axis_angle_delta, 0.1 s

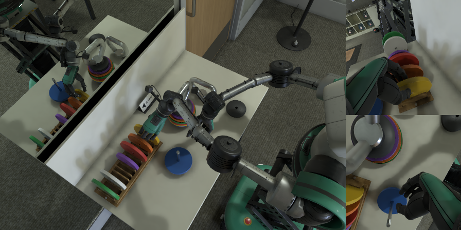R 515 107 144, 26 77 -58, -12 -57 -81, 21, tips 15 29 124, 20 65 125, 4 66 125, -13 66 122, -28 68 109. L 698 193 139, 35 6 -93, 4 -100 -5, 23, tips 15 -28 124, 21 -66 125, 4 -66 125, -13 -67 122, -27 -68 109. Base. Camera 264 560 1240, 29 -39 -87, -84 -55 -4

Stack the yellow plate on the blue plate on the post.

right position: 0.0 0.0 0.0; gripper: 2.1; thumb: 0.0 0.0 0.0; index: 0.0 0.0 0.0; middle: 0.0 0.0 0.0; ring: 0.0 0.0 0.0; little: 0.0 0.0 0.0
left position: 0.3 0.0 -1.2; rotation: 0.46 -0.82 -0.34 0.1; gripper: 2.3; thumb: 0.0 -0.1 0.0; index: 0.0 0.0 0.0; ring: 0.1 -0.1 0.0; little: 0.0 0.0 0.0
base: 0.0 0.0 0.0
